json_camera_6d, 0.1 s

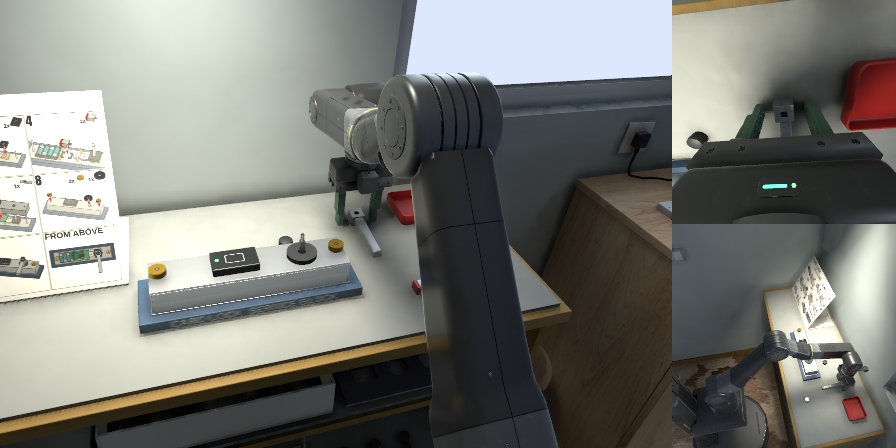R 39 -16 1005, -7 81 58, 95 -12 29, 58. Base. Camera 587, 7 -81 -58
{"arm": {"position": [0.039, -0.016, 1.005], "rotation": [-0.307, -0.567, 0.764, 0.949, -0.122, 0.291], "gripper": 0.058}, "base": [0.000, 0.000, 0.000]}

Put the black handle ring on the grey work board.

{"arm": {"position": [0.039, -0.018, 1.004], "rotation": [-0.308, -0.567, 0.764, 0.949, -0.122, 0.292], "gripper": 0.058}, "base": [0.000, 0.000, 0.000]}
